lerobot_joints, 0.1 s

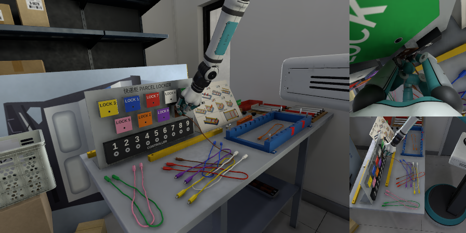R joints -17 52 94 99 12 82, 716 258 160, 48 36 -80, -79 -23 -57, 21, tips 0 14 126, 11 3 144, -14 -19 79, 11 -14 102, -11 4 144. Torso joints 826. Base. Camera -134 502 386, 94 -23 -27, -25 -97 -7
{"j1.pos": -17.3, "j2.pos": 52.4, "j3.pos": 94.0, "j4.pos": 98.7, "j5.pos": 11.7, "j6.pos": 82.3, "grip.pos": 13, "thumb_x.pos": 0.0, "thumb_y.pos": 13.9, "thumb_z.pos": 125.7, "index_x.pos": 11.3, "index_y.pos": 3.3, "index_z.pos": 144.2, "middle_x.pos": -14.3, "middle_y.pos": -19.2, "middle_z.pos": 79.4, "ring_x.pos": 10.9, "ring_y.pos": -13.9, "ring_z.pos": 102.1, "little_x.pos": -10.8, "little_y.pos": 4.4, "little_z.pos": 143.7, "t1.pos": 826.2, "forward.pos": 0.0, "left.pos": 0.0, "turn_left.pos": 0.0}

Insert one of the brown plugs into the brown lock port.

{"j1.pos": -17.3, "j2.pos": 52.5, "j3.pos": 93.6, "j4.pos": 98.3, "j5.pos": 11.7, "j6.pos": 82.7, "grip.pos": 19, "thumb_x.pos": 0.0, "thumb_y.pos": 27.3, "thumb_z.pos": 104.9, "index_x.pos": -4.0, "index_y.pos": 1.3, "index_z.pos": 135.0, "middle_x.pos": -12.1, "middle_y.pos": -16.9, "middle_z.pos": 93.4, "ring_x.pos": 12.3, "ring_y.pos": -17.4, "ring_z.pos": 93.2, "little_x.pos": 4.6, "little_y.pos": 1.0, "little_z.pos": 135.3, "t1.pos": 826.0, "forward.pos": 0.0, "left.pos": 0.1, "turn_left.pos": 0.0}
